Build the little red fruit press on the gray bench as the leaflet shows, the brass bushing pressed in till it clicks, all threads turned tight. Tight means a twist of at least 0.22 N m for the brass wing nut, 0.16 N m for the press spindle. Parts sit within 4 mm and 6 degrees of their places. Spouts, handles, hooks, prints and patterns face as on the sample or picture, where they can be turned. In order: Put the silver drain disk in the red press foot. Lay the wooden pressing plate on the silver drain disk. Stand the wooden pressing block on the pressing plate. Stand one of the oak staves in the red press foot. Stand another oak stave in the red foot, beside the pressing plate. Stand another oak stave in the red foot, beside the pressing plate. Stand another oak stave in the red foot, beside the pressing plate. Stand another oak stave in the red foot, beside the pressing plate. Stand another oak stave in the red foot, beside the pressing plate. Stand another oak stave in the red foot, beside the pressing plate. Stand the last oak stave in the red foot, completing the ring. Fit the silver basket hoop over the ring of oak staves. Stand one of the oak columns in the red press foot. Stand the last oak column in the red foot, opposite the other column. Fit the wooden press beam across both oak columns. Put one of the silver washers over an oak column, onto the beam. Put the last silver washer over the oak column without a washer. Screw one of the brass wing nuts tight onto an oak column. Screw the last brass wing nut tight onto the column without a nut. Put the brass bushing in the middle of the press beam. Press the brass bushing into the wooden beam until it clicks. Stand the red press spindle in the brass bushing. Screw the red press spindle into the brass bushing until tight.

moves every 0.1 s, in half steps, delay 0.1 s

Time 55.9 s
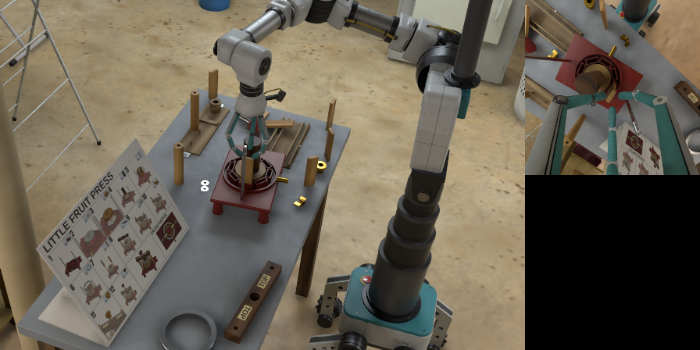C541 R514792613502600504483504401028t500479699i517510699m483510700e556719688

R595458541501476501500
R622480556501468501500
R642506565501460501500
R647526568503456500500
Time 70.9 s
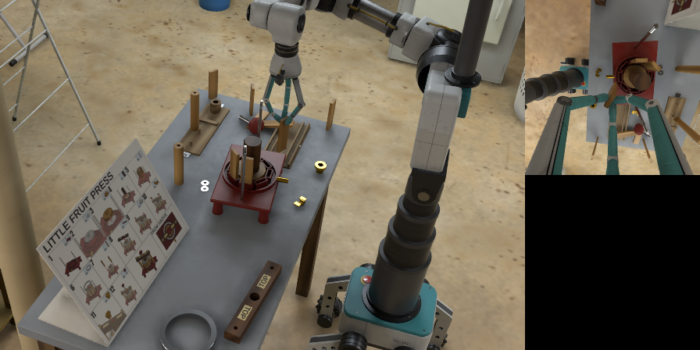C541 R531777625505600495433507574005t500486699i504504699m494504698e561724708

R442474437499530501500i491489495m508492496
R462494459500518503500
R480522478500510503500
R491552490
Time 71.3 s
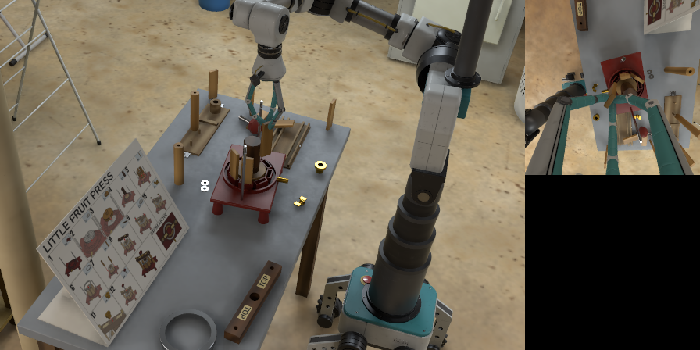C541 R523775617504600495445507583005t500486699i504504699m494504698e558722699

R499578496
R500594497
R501590499
R503572497
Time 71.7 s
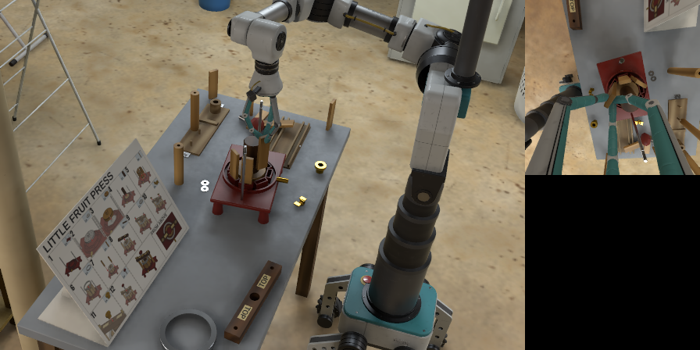C541 R522789617504600494445507583005t500486699i504504699m494504698e557729700

R503548497
hold
R502510496
Ri492489495m507492496
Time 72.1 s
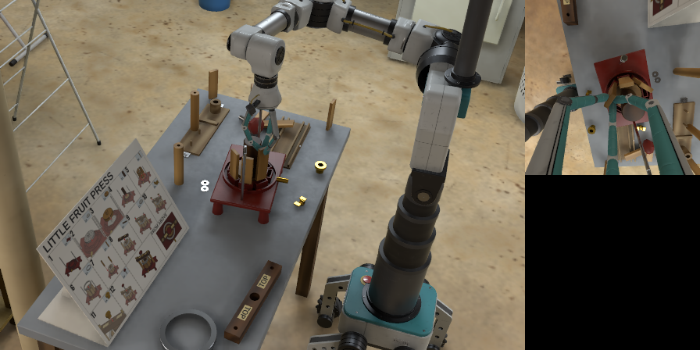C541 R522795617504600494445507583005t500486699i504504699m494504698e556733701

hold
hold
R501498499
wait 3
Rm506492497
R503502497501500499500
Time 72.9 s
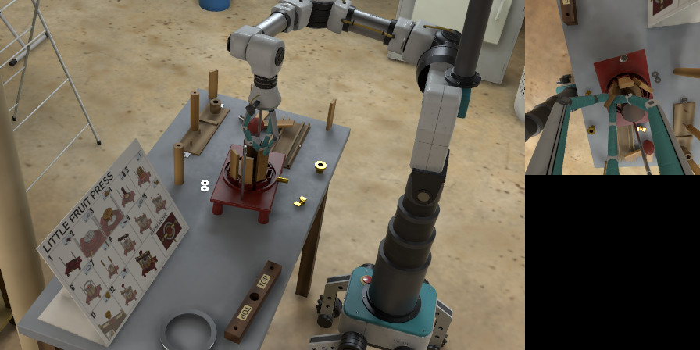C541 R522796617504600494445507583005t500486699i504504699m494504698e556733701

R501506499503500497500
R501512499
R500512497
R502514496
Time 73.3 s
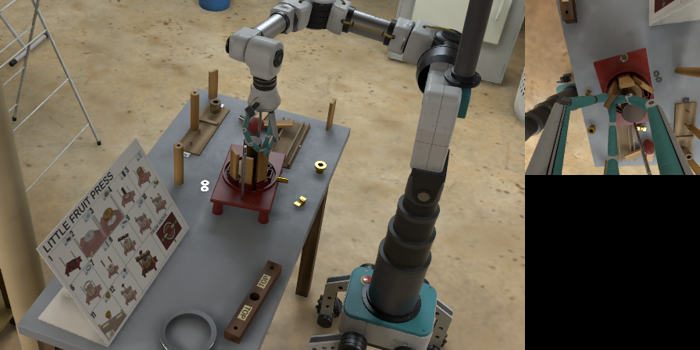C541 R522797617505600495445507583005t500486699i504504699m494504698e556733700

R502512496501500501500
R503514497
R501514499
R501514499
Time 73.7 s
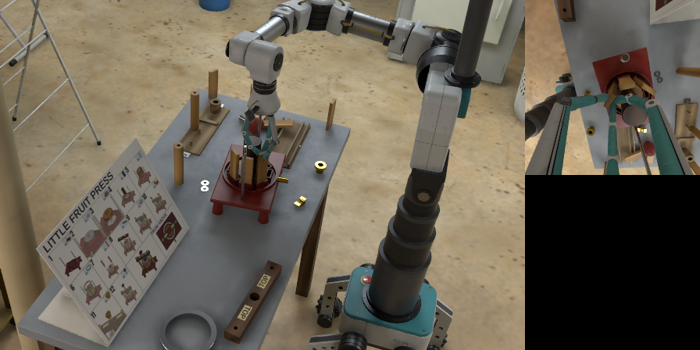C541 R523800617504600496445506583005t500486699i504504699m494504698e556735700

R501514499t500513496i493488496m505492497
R503514497
R503512497t500507498i496494498m503496499
Rt500500499i500500499m501500500
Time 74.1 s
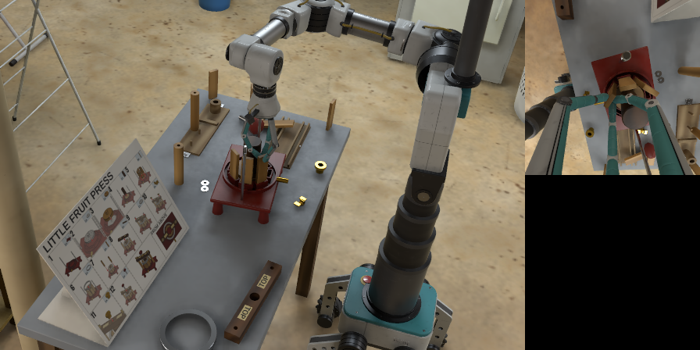C541 R523802617504600496445506583005t500486699i504504699m494504698e556736700

R500504497t500499500i501501500m499501500
Rt500499500i501501500m498501500
Rt500499500i502501500
Rt500498500i503501500m497501500
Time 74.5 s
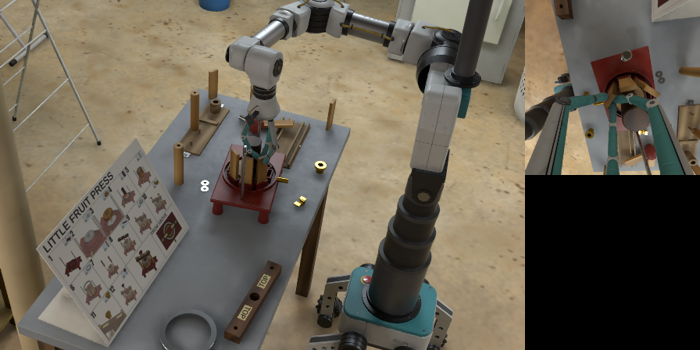C541 R522803617504600496445506583010t500483699i505505699m492505699e556736700

Rt500498500
Ri503501500m497502500
Rt500501500i506502500m496502500
Rt500502500
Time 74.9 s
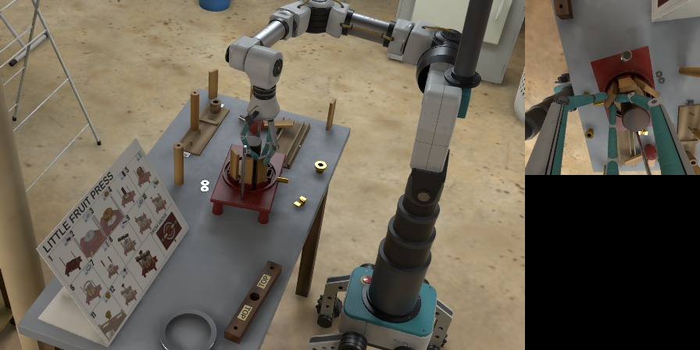C541 R522803617504600496445506583016t500482699i510507699m489507699e556736700

R503494497t500502500m497501501
R503482497i502501501
R501462499t500498500i503502500m497502500
R501432501500510500500t500496500i504502500m496502500
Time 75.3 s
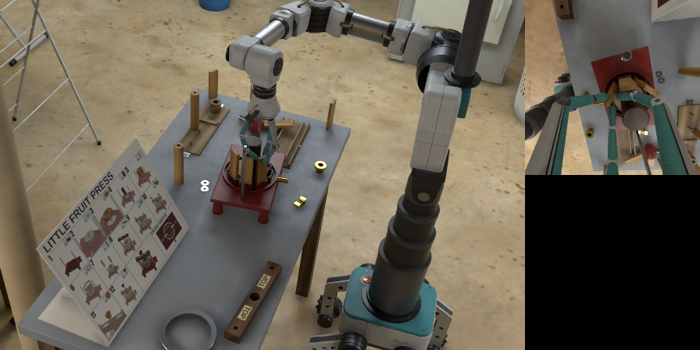C541 R523801617504600496445506583021t500483699i514509699m485508700e556735700

R501404507501520499500m497502500
R500386527503534500500
R501380548503546500500
R497392582504556502500
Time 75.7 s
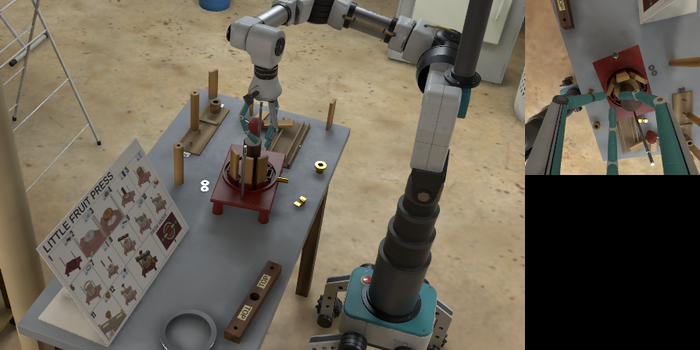C541 R522784621504600496459505591027t500480699i517510699m483510699e558726702

R497410612504564502500
R496440637504572502500
R495466654501580501500e568480609
R494490665501586501500
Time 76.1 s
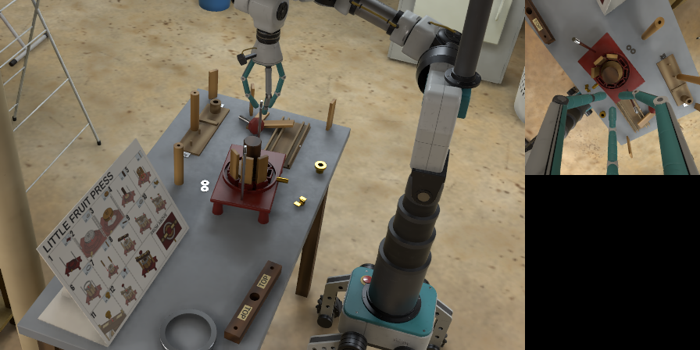C541 R521772642501600497498503600027t500479699i517510699m483510699e567720717

R494508668501588501500
R494524665503590503500
R493536664503592503500
R493546661501592501500
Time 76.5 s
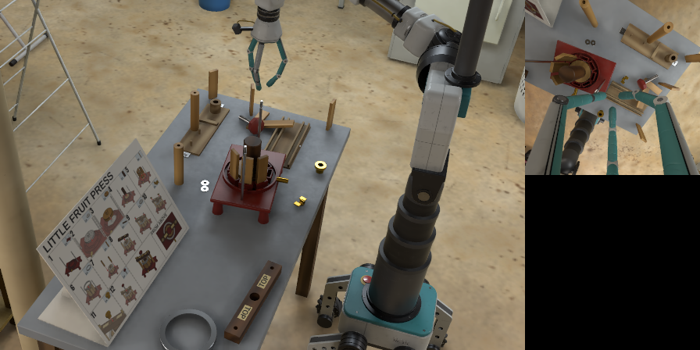C541 R520776674498600497553503585027t500479699i517510699m483510699e581722735

R493554658500590503500
R493564655500588503500
R494572653500584503500
R494578647500578503500e576538556
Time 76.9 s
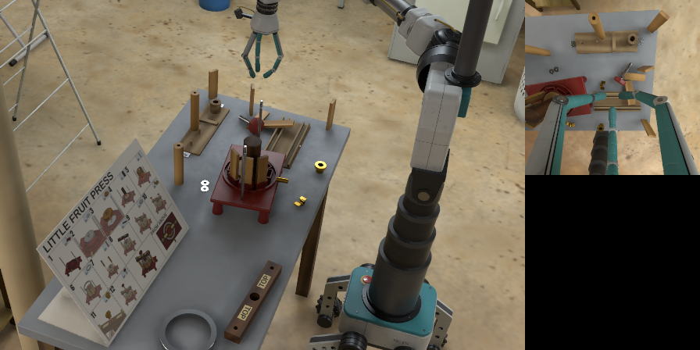C541 R518786697496600498585505553027t500479699i517510699m483510699e594728747

R496588640500572503500e572538548
R496590620498562504500
R499590596500550503500
R499576561500534503500
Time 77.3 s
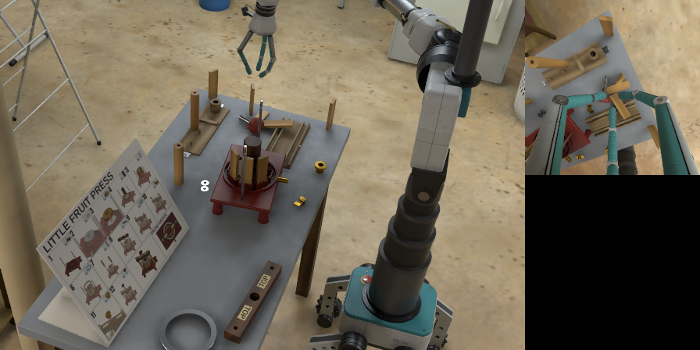C541 R518801718494600499598506518027t500479699i517510699m483510699e604734754

R500560530501520501500
R500536508
R500518500
hold
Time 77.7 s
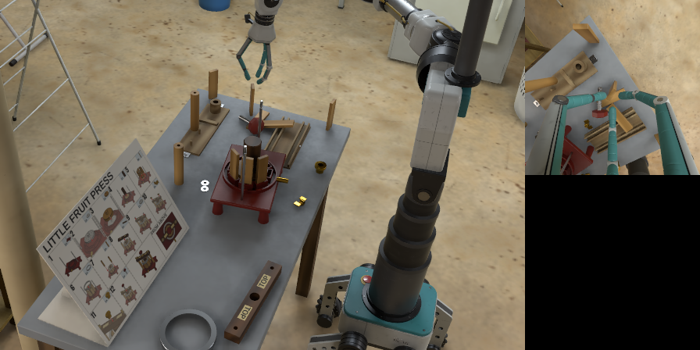C541 R517809723493600500599507509027t500479699i517510699m483510699e605738755

hold
hold
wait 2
R502514496
R502532496t500502500i498499500m502499500
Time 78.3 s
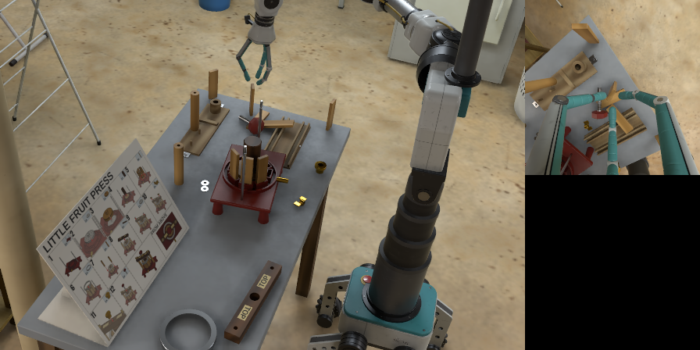C541 R517811723493600500599507509027t500480699i517510699m483510699e605738755

R503546494t500505500i497498500m504498500
R503544494i497498500m504497500
R502530496t500505500i497498500m504497500
Rt500505500i497498500m504497500
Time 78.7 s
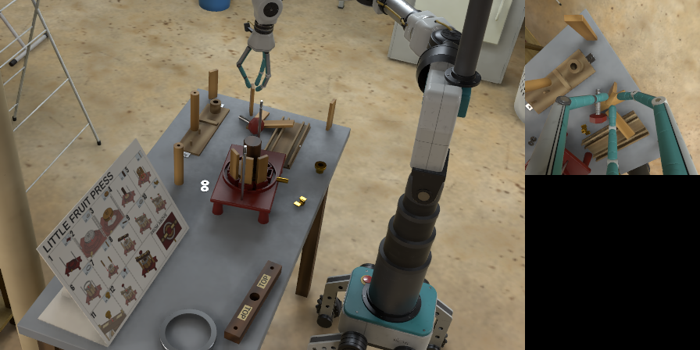C541 R517817722493600500599507509018t500485699i514508699m487507699e605741755

R503504497t500505500i497498500m504498500
R503500497t500499500i497498500m500501500
R503500497t500499500i496498501m499500500
Ri496497500
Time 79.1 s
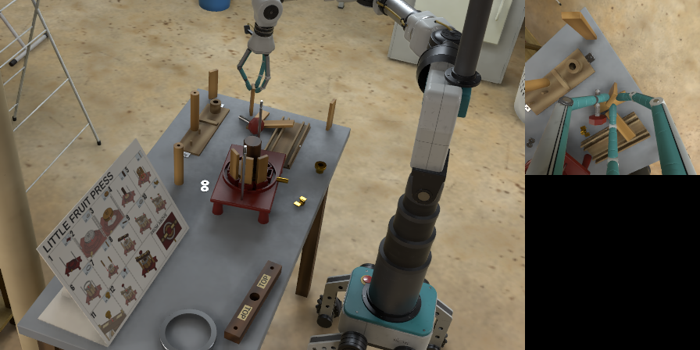C541 R518818722493600500599507509015t500485700i511507700m489507700e605741755

Ri496497500
Rt500505498i497497498m505497498
Rt500510497i492495496m510494496
Rt500513495i489492494m514492494
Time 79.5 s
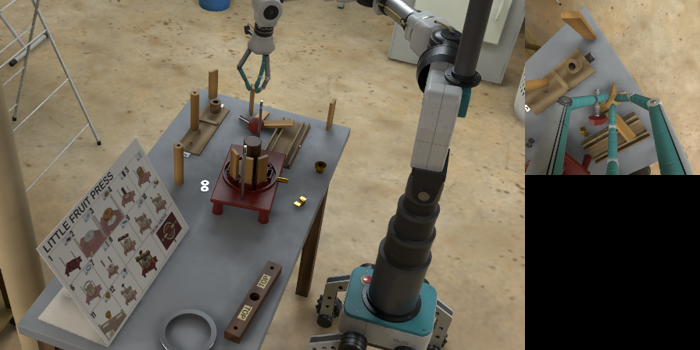C541 R518818722493600500599507509009t500486699i507506699m492506698e605741755

Rm509493496
Rt500511496i490492495m509492496
R503490497
R502476496i491492496
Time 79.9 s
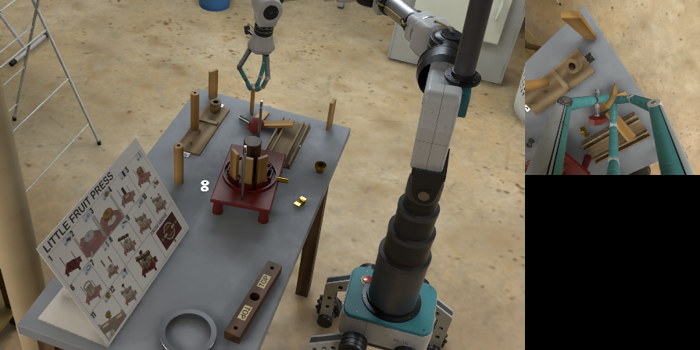C541 R518818722493600500599507509005t500488699i505506698m495506697e605741755

R509458486499502501500
R523440468500504500500
R539428442500506500500
R555420415500508500500
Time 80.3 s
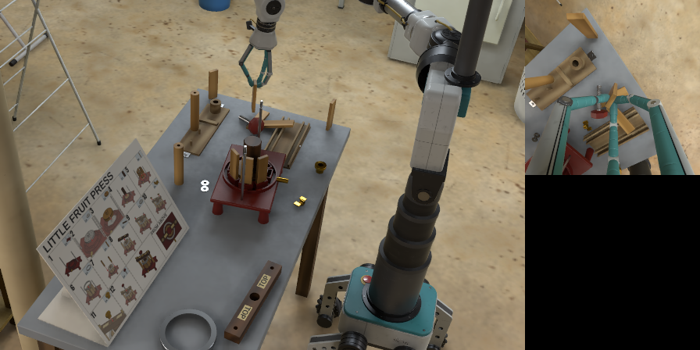C541 R520810718493600499599507508005t500487699i505506698m495506697e606739756

R561420389500510500500e500464497
R565422372500512500500e484462488
R560428361500512500500e467460479
R554432355499514499500e456462470
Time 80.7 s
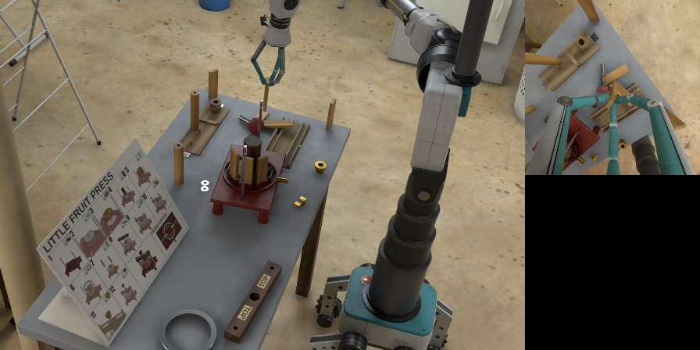C541 R530797699492600500600508501005t500487699i505506698m495506697e604732754

R544436350499514499500e439462461
R536438347499514499500e427458447
R528442344499514499500e416456433
R519446344499514499500e413452420
